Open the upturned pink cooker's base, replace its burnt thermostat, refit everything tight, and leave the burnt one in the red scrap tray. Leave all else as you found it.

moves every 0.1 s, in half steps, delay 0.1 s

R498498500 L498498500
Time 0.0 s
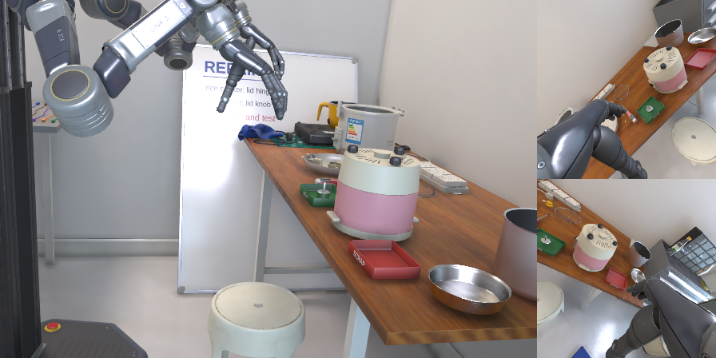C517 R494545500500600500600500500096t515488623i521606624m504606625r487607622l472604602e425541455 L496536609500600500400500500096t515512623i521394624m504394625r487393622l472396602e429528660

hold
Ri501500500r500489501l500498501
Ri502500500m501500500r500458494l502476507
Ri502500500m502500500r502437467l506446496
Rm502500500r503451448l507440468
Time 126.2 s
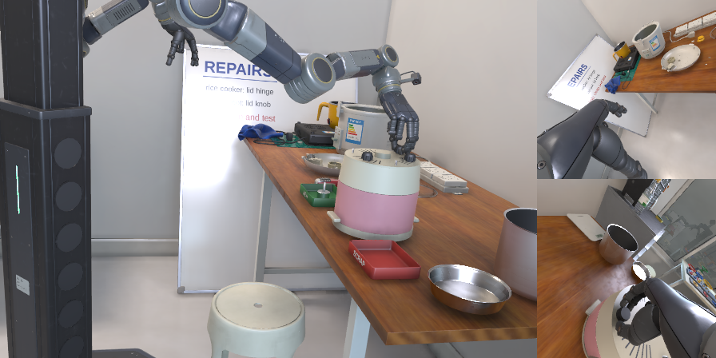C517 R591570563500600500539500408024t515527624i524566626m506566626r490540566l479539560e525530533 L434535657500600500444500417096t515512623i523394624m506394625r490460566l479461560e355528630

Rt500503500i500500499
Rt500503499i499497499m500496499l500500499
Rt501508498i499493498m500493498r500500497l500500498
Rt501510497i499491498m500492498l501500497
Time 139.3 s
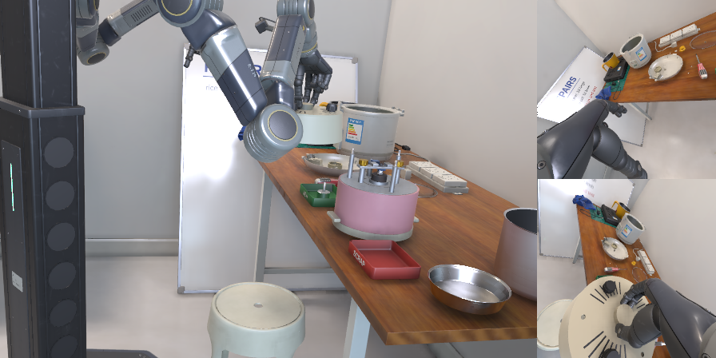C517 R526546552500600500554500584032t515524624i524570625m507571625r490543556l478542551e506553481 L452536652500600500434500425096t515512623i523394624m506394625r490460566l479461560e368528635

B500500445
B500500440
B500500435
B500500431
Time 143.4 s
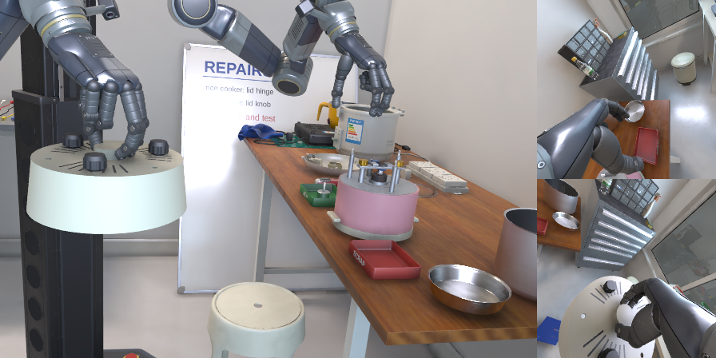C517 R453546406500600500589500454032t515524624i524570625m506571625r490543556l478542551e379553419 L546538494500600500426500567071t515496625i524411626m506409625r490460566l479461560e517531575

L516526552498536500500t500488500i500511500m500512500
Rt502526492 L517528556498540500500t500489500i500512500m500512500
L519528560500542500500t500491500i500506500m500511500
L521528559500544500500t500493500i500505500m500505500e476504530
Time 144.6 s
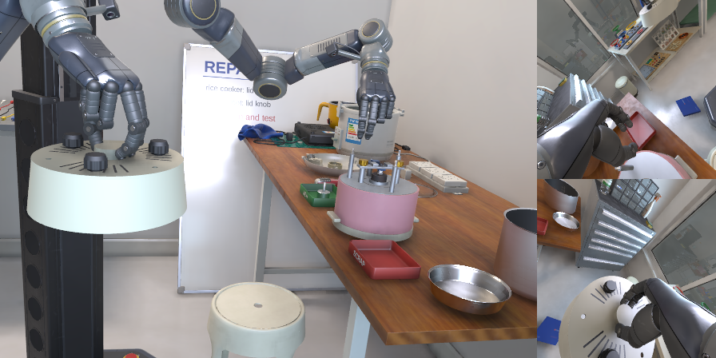C517 R453546406500600500589500454032t515524624i524570625m506571625r490543556l478542551e378553419 L559556529500600500504500600027t515474624i524432626m507432625r490460566l479460560e504536591

L516524552500540500500e522470501
L515522546502536500500
L512518541502528500500l500501500
L509514533500524500500
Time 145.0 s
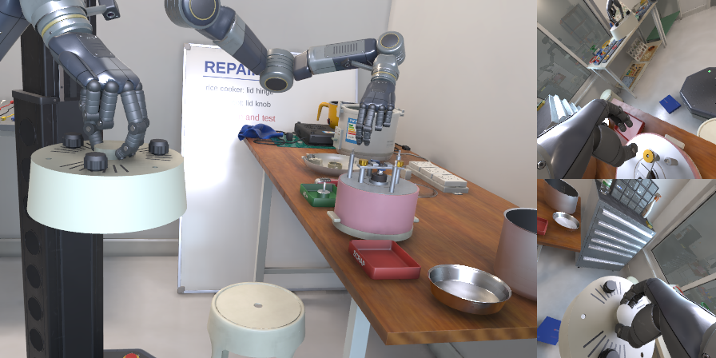C517 R453546406500600500589500454032t515524624i524570625m506571625r490543556l478542551e379553419 L563563542500600500537501593028t515474624i524432626m506432625r490460566l479460560e508530591

L506512525500518498500
L505508517502512498500r500500501
L501504508502506500500
hold
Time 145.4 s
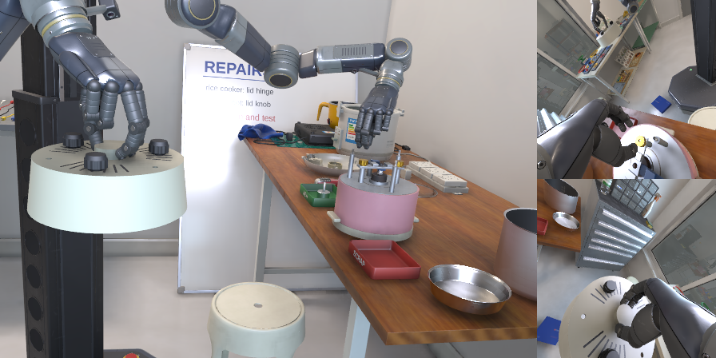C517 R453546406500600500589500454032t515524624i524570625m506571625r490543556l478542551e379553419 L565566548500600500550500587028t515474624i524432626m506432625r490460566l478461560e511528590

hold
hold
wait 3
L496498501
L494498501
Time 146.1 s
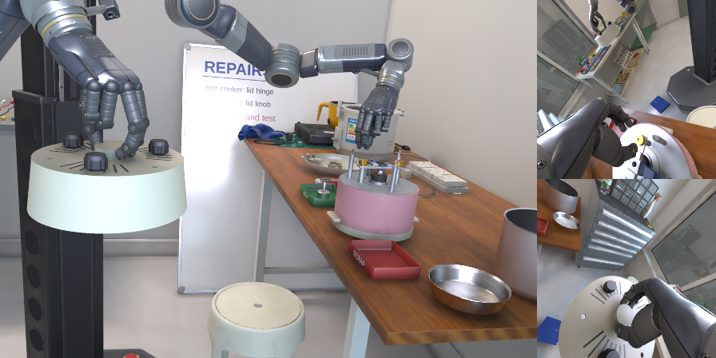C517 R453546406500600500589500454032t515524624i524570625m506571625r490543556l478542551e379553419 L566566548500600500550500586028t515474624i524432626m506432625r490460566l478461560e511527590

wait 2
L498498500
hold
L498502500
L498510500500502500500
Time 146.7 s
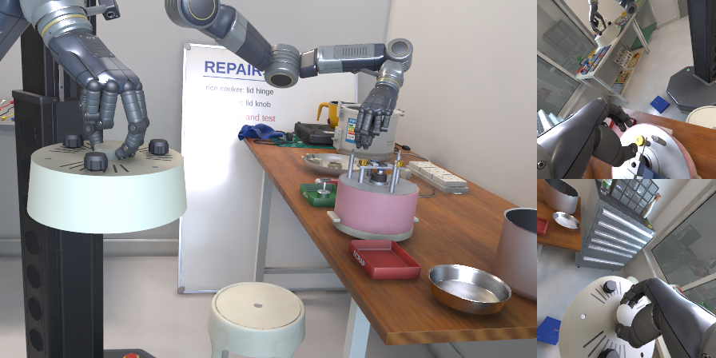C517 R453546406500600500589500454032t515524624i524570625m506571625r490543556l478542551e379553419 L565566548500600500550500586028t515474624i524432626m506432625r490460566l478461560e511528590

L498526502
L498538502
L498536500
L498528500
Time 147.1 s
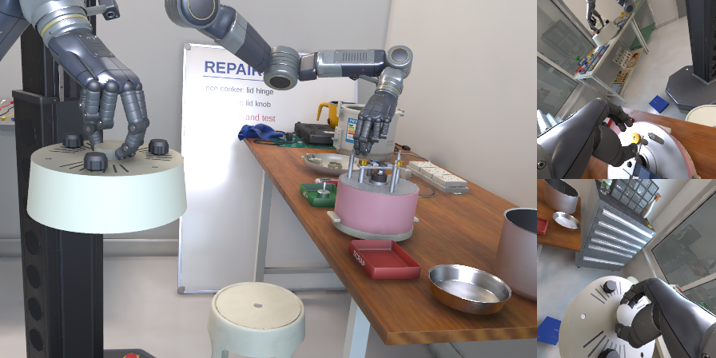C517 R453546406500600500589500454032t515524624i524570625m506571625r490543556l478542551e379553419 L565571548500600500551500586028t515474624i524432626m506432625r490460566l478461560e510529589

L498518500
L498508500
hold
L496500501
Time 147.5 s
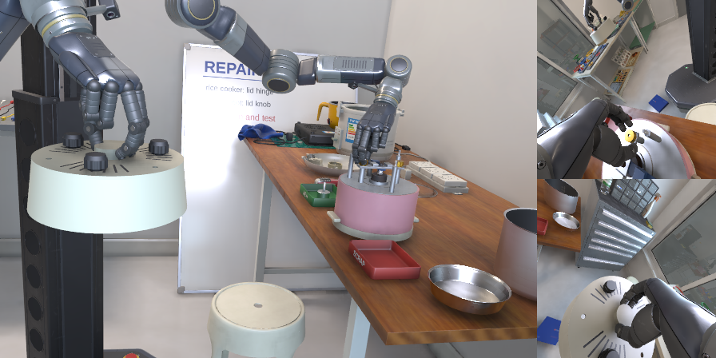C517 R453546406500600500589500454032t515524624i524570625m506571625r490543556l478542551e379553419 L566576548500600500551500586028t515474624i524432626m506432625r490460566l478461560e510531588

hold
hold
Lt500496500i500505500m500504500
Lt500495500i500506500
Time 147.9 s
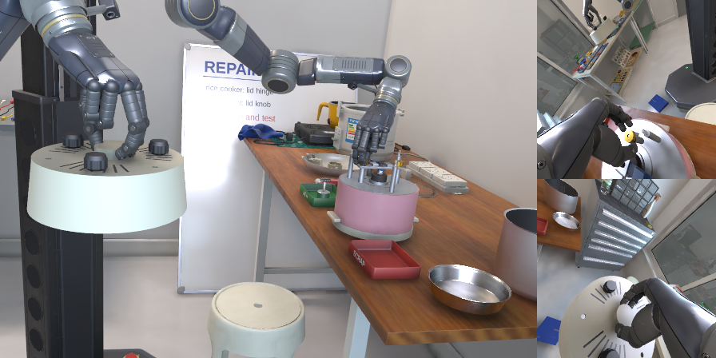C517 R453546406500600500589500454032t515524624i524570625m506571625r490543556l478542551e379553419 L565576548500600500551500586027t515474624i524432626m506432625r490460566l478461560e510531588

Li500506500m500504500
Lt500496500i500504500m500504500
Lt500497499i500502499m500501500
L498498500t502482494i499509497m500507497r500500498l501499498
Lt503471488i498514494m499513494r500500497
Lt503471487i497515494m499513493r500500497l501500497
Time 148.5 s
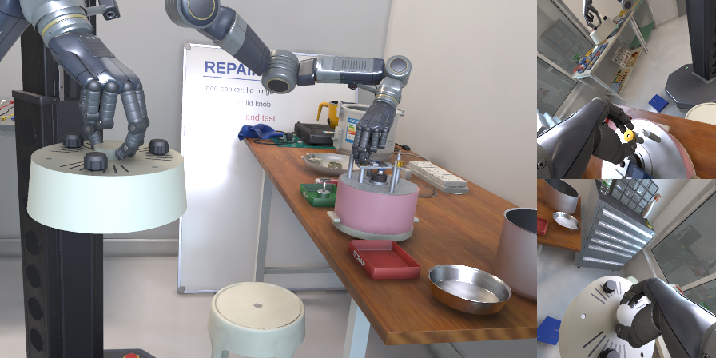C517 R453546406500600500589500454032t515524624i524570625m506571625r490543556l478542551e379553419 L565576548500600500551500586015t516468624i524439625m506437625r490460566l479461559e510531588

L498496500500496498500t502472488i497515494m500514494r500500497l501500497
L498496500500476498500t502471487i497516494r500500497e484508515
L498496500500452500500t503470487m500515494r500500497l500500498
L498498500500424500500m499515493r500500497l500500498
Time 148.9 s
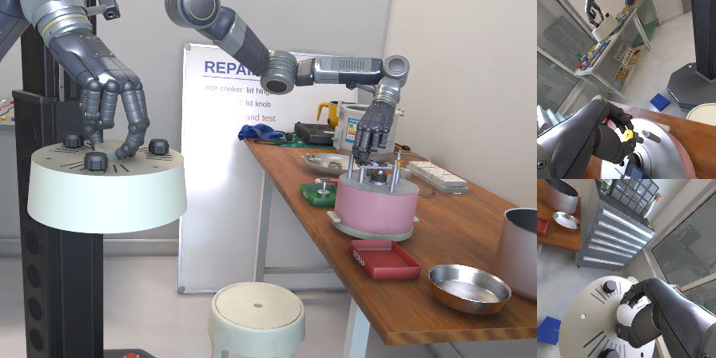C517 R453546406500600500589500455032t515524624i524570625m506571625r490543556l478542551e379553419 L565576548500600500544500590013t515467623i524440625m507437625r490460562l479461556e508532590

L498498500500402500500t504473489i497513495m498514493l500500498
L498498500500392498500t503476490i498512495m498512494r500499497l500499498e412562520
L498498500500390498500t503478492i498511496m499511495l500499498
L498498502500390500500t503480493
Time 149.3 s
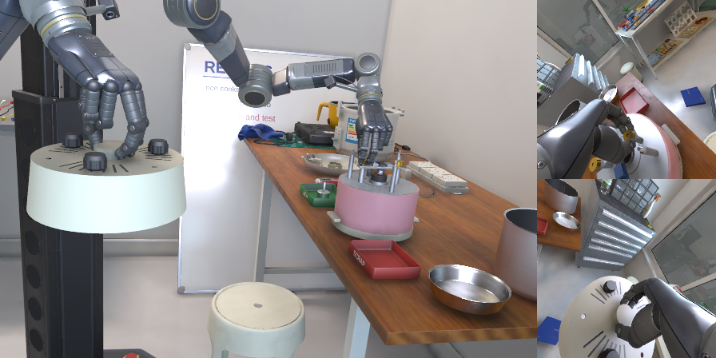C517 R453546406500600500589500454032t515524624i524570625m506571625r490543556l478542551e378553419 L565576548500600500479500598013t515467624i524440625m506438625r490460559l479460553e492544595

L498498502500390500500t502481493i498510497r500499499l500499499
L498498502500390500500l500499499
L498498502500388500500t502482494m499510496r499499499e475538455
L498498502500388500500r499499499
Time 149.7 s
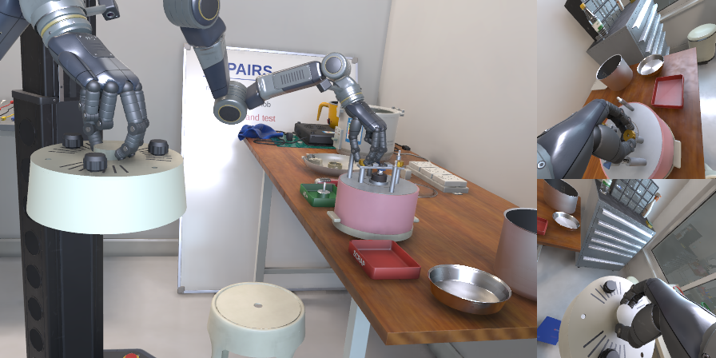C517 R453546406500600500589500454032t515524624i524570625m506571625r490543556l478542551e378553419 L565576548500600500414500551013t515467624i524440625m506437625r490459557l478459551e478556589

L498498502500390500500
L498498502502390500500e544504459
L499498504502392500500
L499498504502408500500
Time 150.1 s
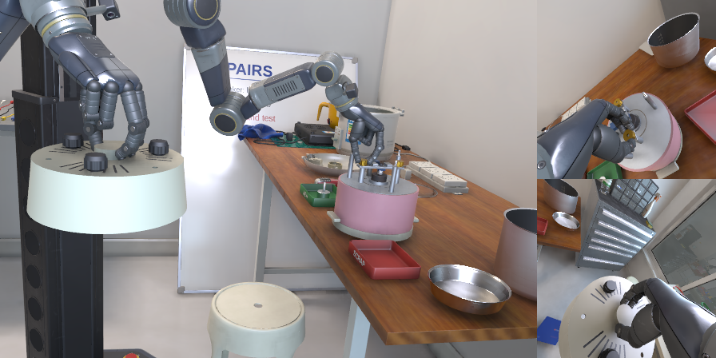C517 R453546406500600500589500454032t515524624i524570625m506571625r490543556l478542551e379553419 L565576547500600499402500481013t515467624i524440625m505437625r490458556l478459551e481561579

L496498503502432500500t502483494m500510496r500499499
L497498505500462502500i498510497
L497498505500488502500t502484494
hold
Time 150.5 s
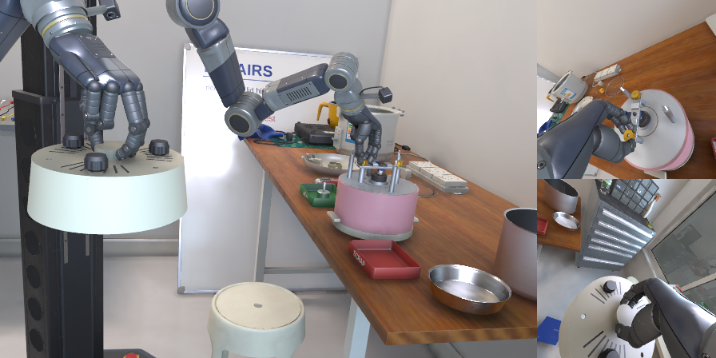C517 R453546406500600500589500455032t515524624i524570625m506571625r490543556l478542551e379553419 L565576547501600500431500427013t515467624i524440625m506437625r490457556l478459551e490559572

hold
L496498503500504502500t501488496i498507497m500507497
L497498505500510502500t500496499i499502499m500502499e498496512
L497496505500526500500t500501500i500499500m500499500
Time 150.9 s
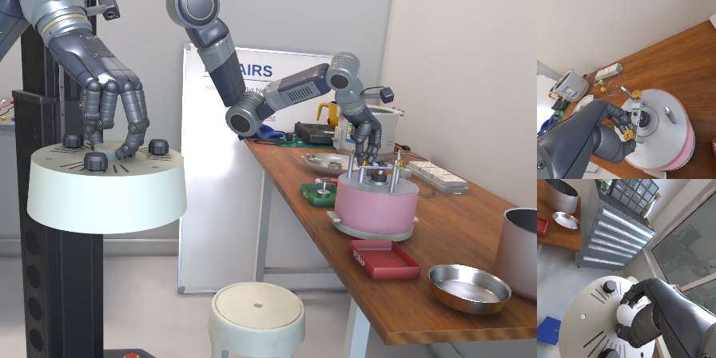C517 R453546406500600500589500454032t515524624i524570625m506571625r490543556l478542551e379553419 L565576548501600500432500427014t516467624i525440626m506437625r490457556l478459551e491558572

L497492505500544500500t500502500i500498500m500498500
L496490503500574500500t499502500i500498500m500497500
L498490502500600502500m500498500e450504544
L498494500500610500500m500501500e457496549
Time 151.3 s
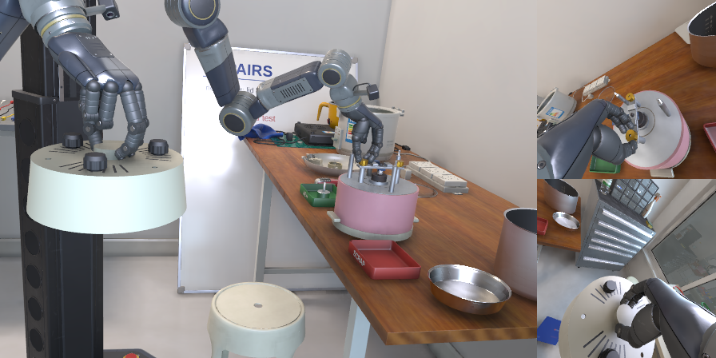C517 R453546406500600500589500455032t515524624i524570625m506571625r490543556l478542551e378553419 L565575548500600500411500454019t516470624i525436626m506435625r490457556l478459551e484560577

L500498502498612500500i500498500m500501500r500501501l500500501
L500498502498612500500r500502504l500500503
L500498502498612498500i499499500m500499500l500501503
L498498502498612498500t499501500r500501507l501502505
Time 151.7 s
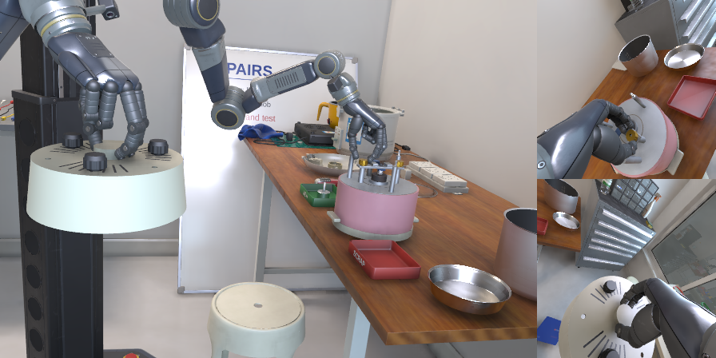C517 R453546406500600500589500454032t515524624i524570625m506571625r490543556l478542551e379553419 L565574548499600501403499523020t516471624i525435626m506436625r490458556l478459551e479557587

L498496502498612498500l500501503
L500496502498612498500r500500504l500500503e569436528
L500498500498610500500r500500502l500500502
L500498502498610500500r500500502
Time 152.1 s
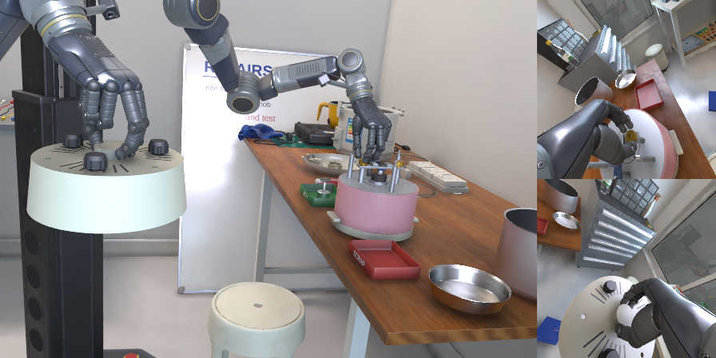C517 R453546406500600500589500454032t515524624i524570625m506571625r490543556l478542551e379553419 L565574548500600501462499592022t515471624i524435626m506435625r490459564l478460557e489546595

L500498500498606500500l501500501
L500502500498588500500l501500501
L498510500498566500500
L496508501500538498500l500501501
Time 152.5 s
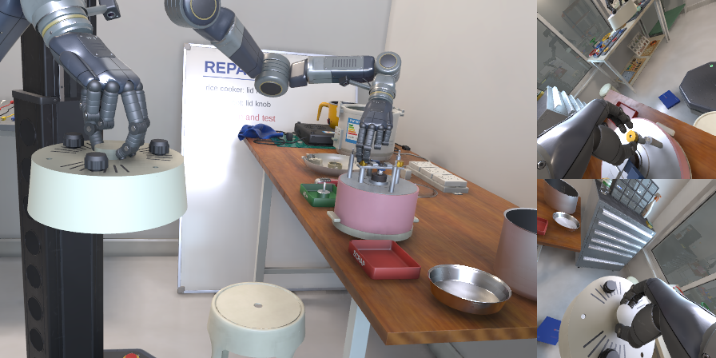C517 R453546406500600500589500454032t515524624i524570625m506571625r490543556l478542551e379553419 L566575548500600500536500593022t515471624i524435626m506435625r490459566l479460559e506533591

Le510488498
hold
L498498502500498500500
Lt500496500i500505500m500503500
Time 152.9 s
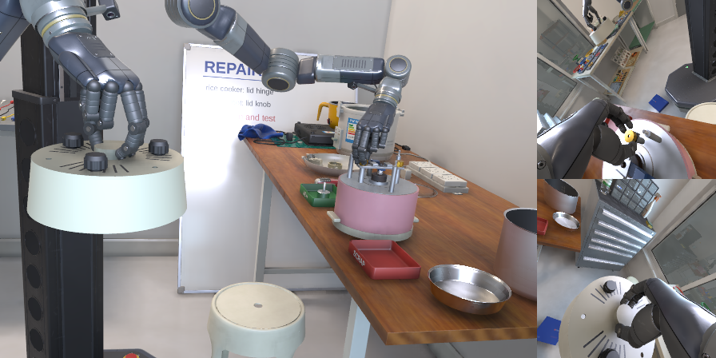C517 R453546406500600500589500454032t515524624i524570625m506571625r490543556l478542551e378553419 L565576548500600500551500586022t515472624i524435626m506435625r490460566l478461560e510530589

Ri497485496m500487496 Lm500504500
Lt500496500m500504500
Lt500497499i500502499m500500499
Lt501492497i499504498m500502498r500500498l501499498
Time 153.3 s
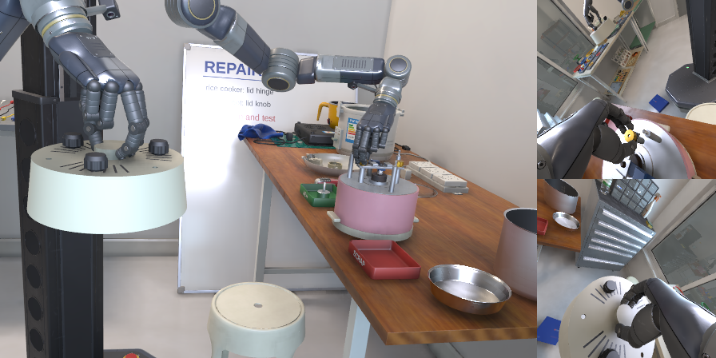C517 R453546406500600500589500454032t515524624i523570625m506571625r490543556l478542551e379553419 L565576548500600500551500586017t515470625i524438626m506437625r490460566l478461560e510530589

Lt501486496i499506498m500505498r500500497
L498498500500496500500i499506498r500500497l501499497
L498498502500478500500r500500497
L498498502500452500500i499507498m500506498r500500497l500500498
L496500503500424500500r500500497l500500498
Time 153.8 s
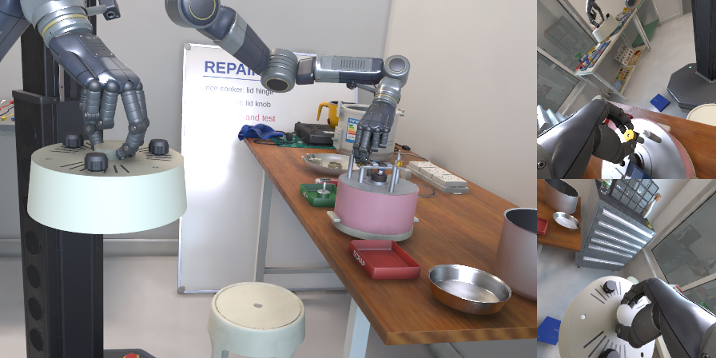C517 R453546406500600500589500454032t514524624i523570625m506571625r490543556l478542551e379553419 L565576548500600500545500589014t515467624i524439625m506437625r490459563l479460556e508531590

L496500503500402500500r500500497l500500498e418560531
L496500501500392500500
L498500500502390500500t503489497r500499497l500499498
L498500500502390500500
